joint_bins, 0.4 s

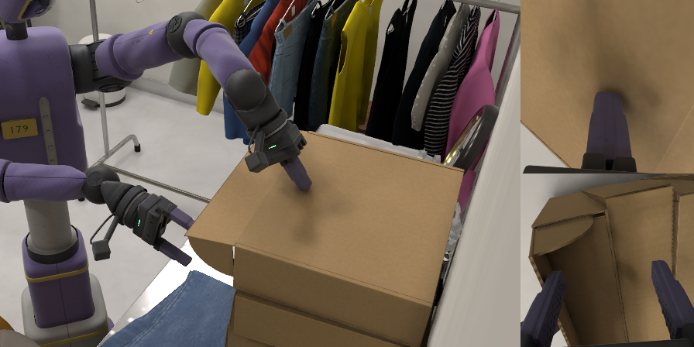R joints 78 -8 -81 60 -160 31 -33, 498 202 1297, 73 63 -26, -19 -17 -97, 68. L joints -45 145 24 55 109 -60 -36, 484 399 1368, 41 45 -79, -53 -59 -61, 0. Torso joints 602. Camera 1242 3 1990, -75 32 -58, 35 94 6

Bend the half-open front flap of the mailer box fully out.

140 129 129 133 144 135 122 255 128 128 128 128 128 128 128 1 128
